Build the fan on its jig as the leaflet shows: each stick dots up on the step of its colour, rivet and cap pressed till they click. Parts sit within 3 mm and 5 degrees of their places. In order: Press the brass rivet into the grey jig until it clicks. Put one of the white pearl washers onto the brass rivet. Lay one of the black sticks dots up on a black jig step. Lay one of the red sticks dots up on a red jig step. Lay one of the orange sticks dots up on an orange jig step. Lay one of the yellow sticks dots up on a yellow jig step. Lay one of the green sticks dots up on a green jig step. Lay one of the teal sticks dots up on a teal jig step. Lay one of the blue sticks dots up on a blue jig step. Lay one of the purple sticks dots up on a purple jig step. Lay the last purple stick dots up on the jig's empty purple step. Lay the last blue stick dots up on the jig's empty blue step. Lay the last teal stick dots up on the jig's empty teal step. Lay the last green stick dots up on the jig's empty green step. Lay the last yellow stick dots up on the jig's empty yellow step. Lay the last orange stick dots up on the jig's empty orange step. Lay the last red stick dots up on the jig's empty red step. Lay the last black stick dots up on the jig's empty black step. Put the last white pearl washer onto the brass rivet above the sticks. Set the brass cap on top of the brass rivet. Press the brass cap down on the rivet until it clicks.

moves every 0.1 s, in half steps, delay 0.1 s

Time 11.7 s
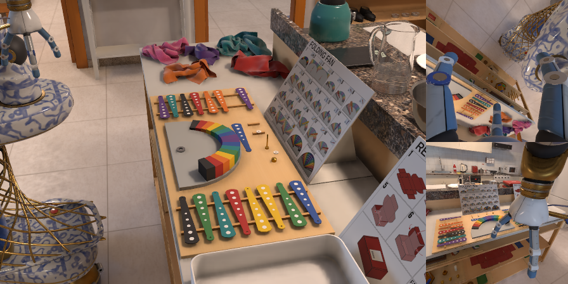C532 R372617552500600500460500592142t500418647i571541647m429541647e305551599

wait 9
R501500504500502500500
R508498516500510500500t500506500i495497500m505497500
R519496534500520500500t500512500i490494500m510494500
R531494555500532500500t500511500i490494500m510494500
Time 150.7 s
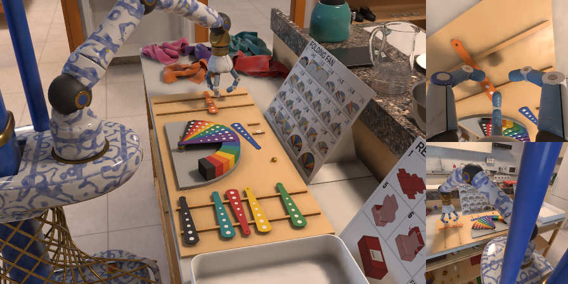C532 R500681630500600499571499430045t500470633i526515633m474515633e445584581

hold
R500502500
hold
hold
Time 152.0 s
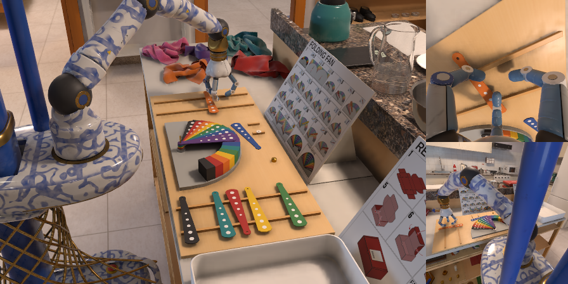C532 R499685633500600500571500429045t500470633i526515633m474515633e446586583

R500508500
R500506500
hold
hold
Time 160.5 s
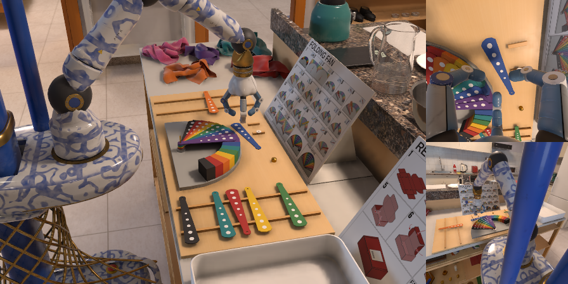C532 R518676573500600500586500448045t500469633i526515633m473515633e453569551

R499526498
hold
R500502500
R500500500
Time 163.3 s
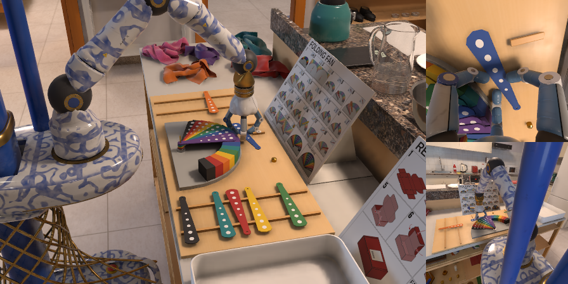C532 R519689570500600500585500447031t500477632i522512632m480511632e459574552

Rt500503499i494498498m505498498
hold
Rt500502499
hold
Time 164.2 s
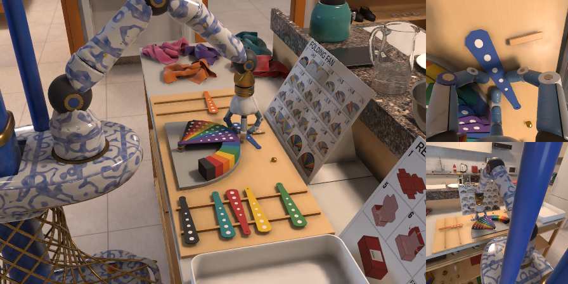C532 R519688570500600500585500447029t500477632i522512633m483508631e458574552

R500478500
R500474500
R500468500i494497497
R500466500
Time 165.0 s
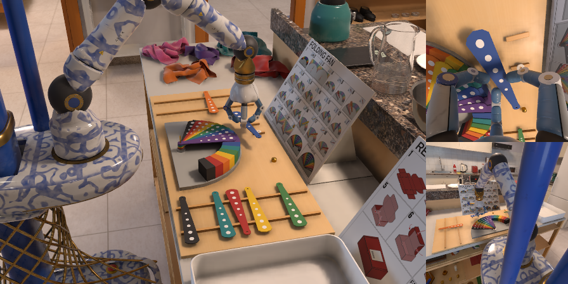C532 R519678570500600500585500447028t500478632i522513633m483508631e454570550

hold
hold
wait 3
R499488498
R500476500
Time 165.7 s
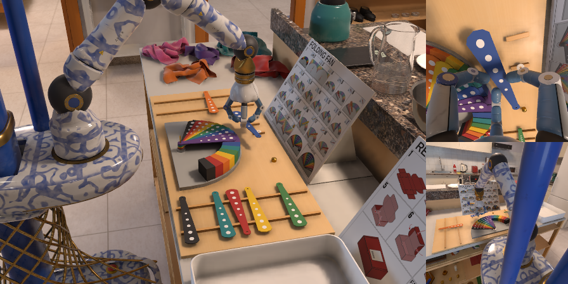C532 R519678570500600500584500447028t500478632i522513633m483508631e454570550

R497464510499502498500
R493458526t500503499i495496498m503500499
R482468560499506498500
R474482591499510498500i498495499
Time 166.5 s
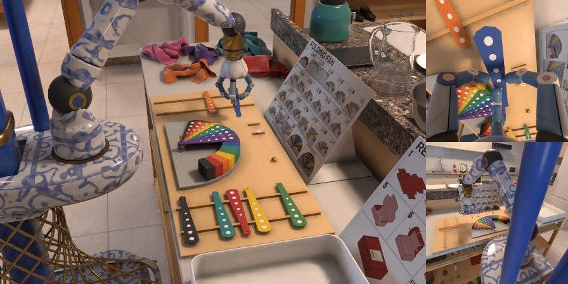C532 R511669595503600500579498439025t500478632i520512633m487508630e446568560

R467528612500512496500
R470548603501510497500
R474560586501508497500
R481560563503506497500
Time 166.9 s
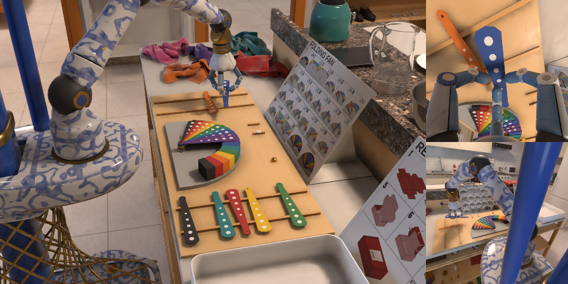C532 R503675620505600499573496432024t500478632i520512633m487508630e444576574

R490542536
R497522514
hold
R500502500
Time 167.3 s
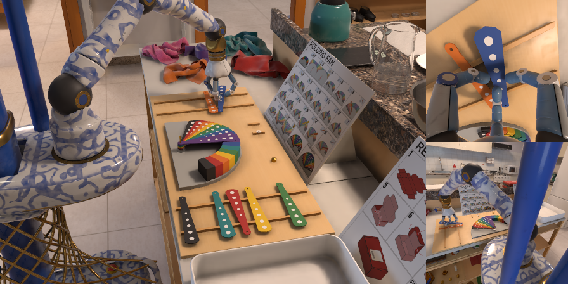C532 R501684629506600500571495430024t500478632i520512633m487508630e445582581

Ri497494497
hold
hold
R500502500
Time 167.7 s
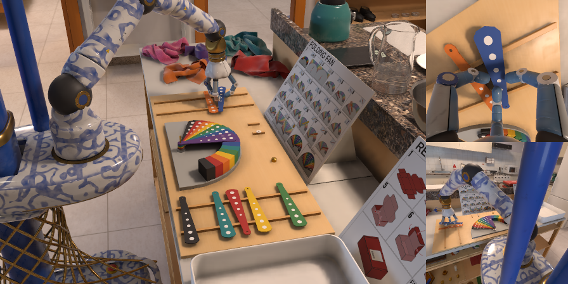C532 R500685629506600500572496430025t500478632i520512633m487508630e445582581

R500504500
R500508500
R500510500
R500508500
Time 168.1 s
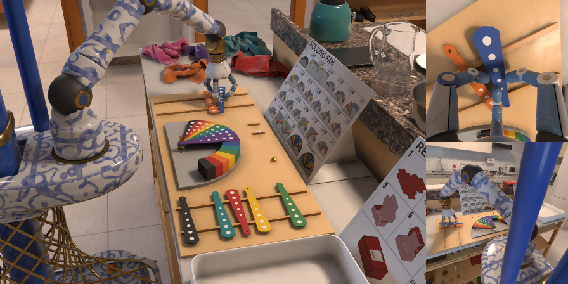C532 R500686629506600500572496430025t500478632i521512633m487508630e445583581

R500504500
hold
hold
Rt500502499i497496498
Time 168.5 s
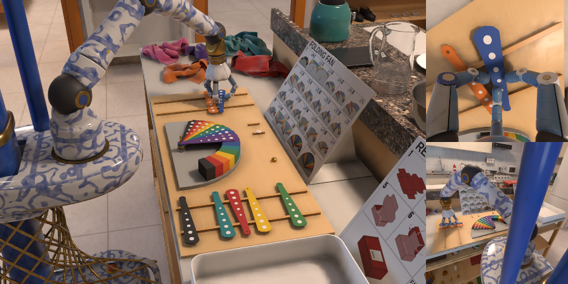C532 R500687629506600500572496430025t500478632i521512633m487508630e445583581

Rt500501500i499499500
Rt500499500i501500500
Rt500498500i501501500m499501500
Rt500497500i502501500m498501500
Rt500494500i505503500m491505501
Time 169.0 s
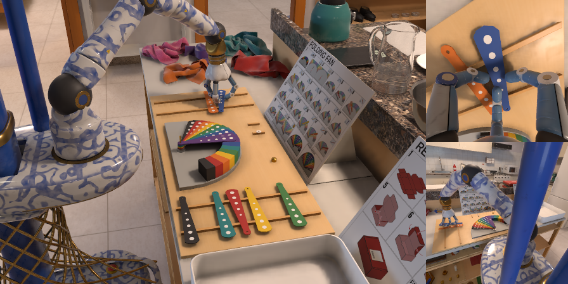C532 R500687629506600500572496430026t500477632i521512633m486508630e445583581

Rm490506502
Ri503502499m491505502
hold
R499492498500494500500m496502501
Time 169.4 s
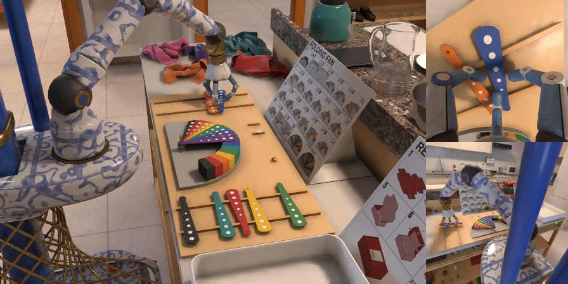C532 R500687629506600500572496430040t500471632i526514633m477513632e445583581

R501486497498486501500m496502501
R502484499498464501500m498501500
R504486499496442501500
R503488497496428501500m501500500
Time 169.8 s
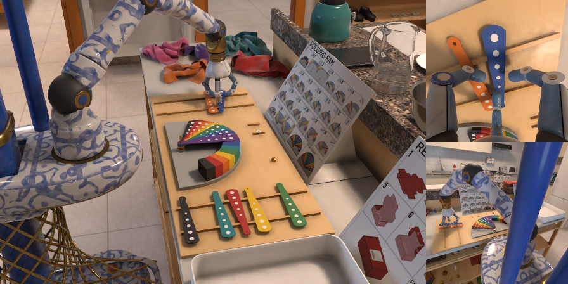C532 R501684629506600500584495446043t500471632i526515632m474515632e445582580

R503492497496422501500
R503494497496422501500
R506496498496422501500
R506496498497420503500
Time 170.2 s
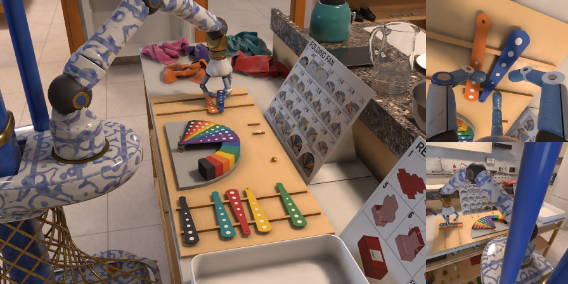C532 R502682628505600500600495502043t500471632i526515632m475515632e449581576

R503494497497420503500
R503494497496420501500
R503494497496422501500
R503496497497422503500
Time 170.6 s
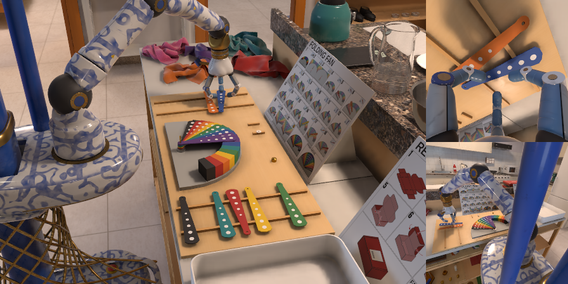C532 R502681628504600500581497559043t500471632i526515632m475515632e453582572

R505494496497422503500
R506494498498420501500
R504494499499420503500
R503494497499422503500
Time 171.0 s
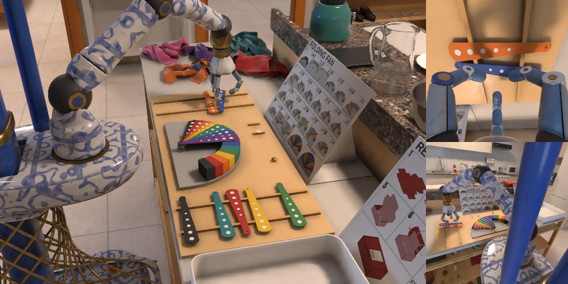C532 R503680627503600500532499595043t500471632i526515632m475515632e456583569

R503496497499422503500
R503496497498422501500
R506496498498422501500
R504498499499430503500
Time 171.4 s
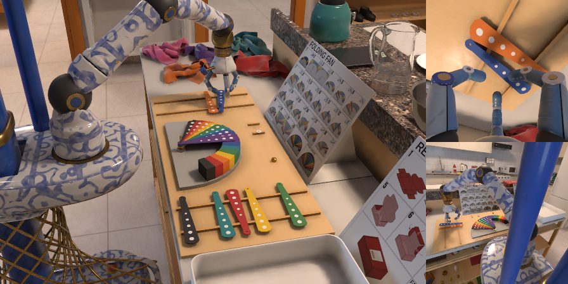C532 R504679627502600500473501596043t500471632i526515632m475515632e460584565

R501502497501440502500
R501506497500462500500
R500508500500484500500
hold
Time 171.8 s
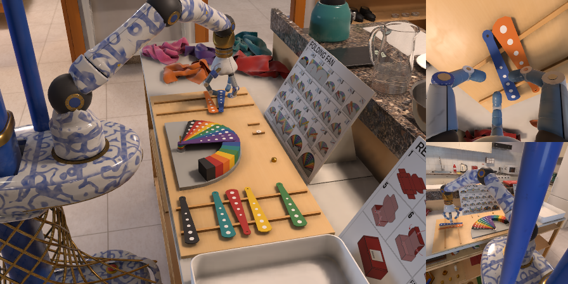C532 R505680626501600500439501580043t500471632i526515632m475515632e463586563

hold
R499498498500500500500
hold
hold
R500500500
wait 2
R500496500500508500500t500501500i499499500m501499500
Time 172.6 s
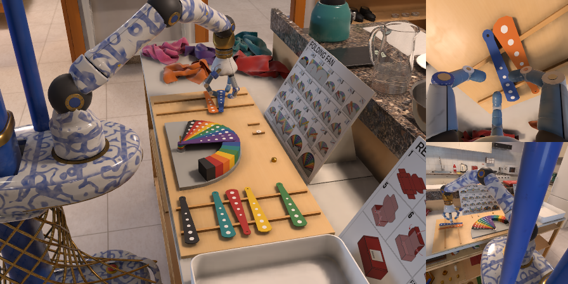C532 R505680626501600500439500579043t500471632i526515632m475515632e463586563

R497492499501518502500t500502500i497499499m502498499
R494494500501526502500t500501500i499499500m501499500
R493500498501528502500
R496504500501520502500i500500501
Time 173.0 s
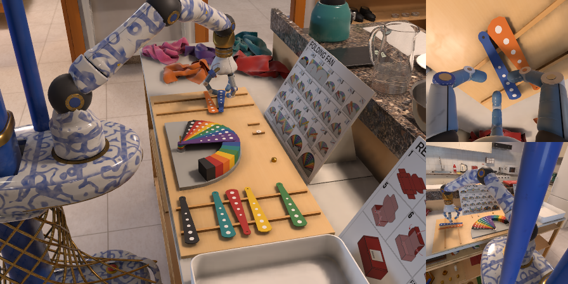C532 R504679626500600500449500586039t500472632i524514632m476514632e462585563

R497506499
R498504501500502500500
hold
hold
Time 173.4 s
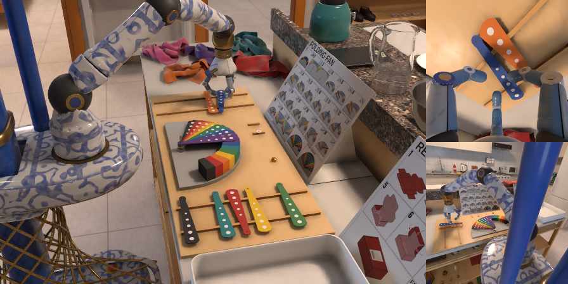C532 R503680626499600501457499590040t500472632i524514633m476514632e462585564

hold
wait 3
R499512498
R499522498
R500526500499500498500
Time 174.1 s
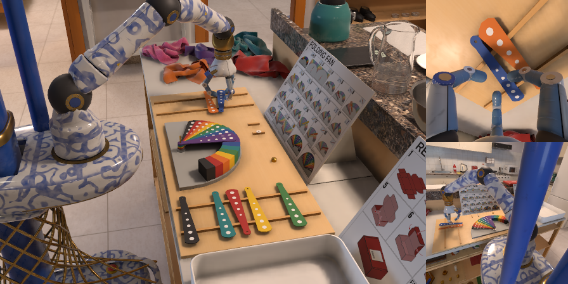C532 R503682626499600501457499590040t500472632i524514633m476514632e462585564

R500526500
R502520499
R502512499
hold
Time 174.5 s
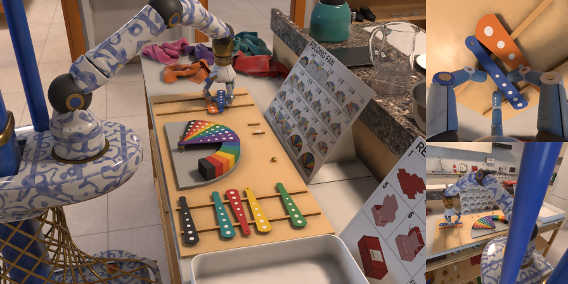C532 R503687626500600500457500590040t500472632i524514633m476514632e463588565

hold
hold
hold
Rt500503500i498499500m502499500
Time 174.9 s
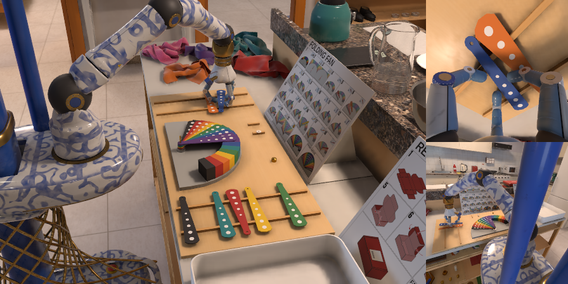C532 R503687626500600500457500590039t500472632i524514632m476514632e463588565

Rt500505500i496498500m504498500
hold
Rt500503500i496498500m504498500
Rt500503500i496498500m504498500
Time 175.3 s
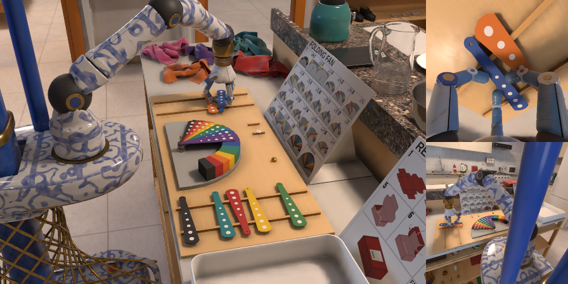C532 R503687626500600500457500590031t500477632i521512632m479512632e463588565

Ri501500500m504498500
Rt500503500i501500500
Rt500500499i496498498m502499499
R499498498t500501499i493496497m504498498
R498484494500504500500t500502499
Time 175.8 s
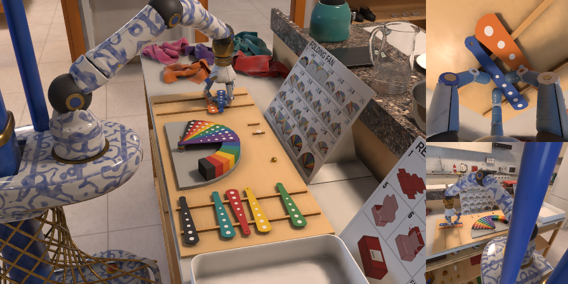C532 R503687626500600500457500590027t500479632i520512633m482509632e463588565

R497466486500508500500
R491438463500520500500e484450461
R486418439502534499500m504499498
R479428410503550501500
